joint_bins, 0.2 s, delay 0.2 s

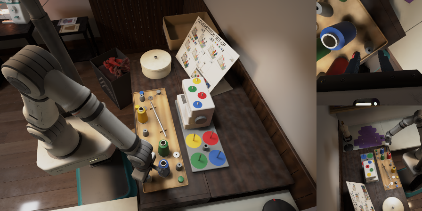R joints -51 23 123 0 34 3, 333 333 953, 0 0 -100, 74 -67 0, 42. Torso joints 537. Base. Camera 602 339 1762, -58 15 -80, 31 95 -5

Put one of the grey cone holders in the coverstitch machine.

128 128 128 128 128 128 98 128 128 128 128
